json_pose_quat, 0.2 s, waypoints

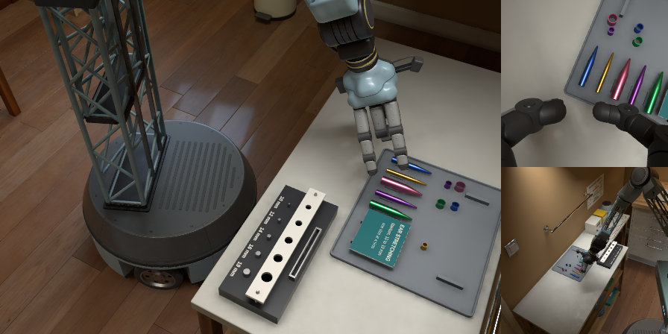R 615 -315 123, 44 0 -90, -6 -100 -3, 28, tips 0 -32 157, 30 125 157, 0 19 160, -30 124 157. Base. Camera 406 -1126 881, -7 66 -75, 100 10 0
{"arm": {"position": [0.615, -0.315, 0.123], "rotation": [0.010, -0.974, 0.033, -0.226], "gripper": 0.028, "thumb": [0.000, -0.032, 0.157], "index": [0.030, 0.125, 0.157], "middle": [0.000, 0.019, 0.160], "ring": [-0.030, 0.124, 0.157]}, "base": [0.000, 0.000, 0.000]}

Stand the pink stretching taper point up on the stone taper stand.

{"arm": {"position": [0.637, -0.291, 0.125], "rotation": [0.064, -0.966, 0.090, -0.236], "gripper": 0.021, "thumb": [0.000, -0.027, 0.157], "middle": [0.000, 0.018, 0.160]}}
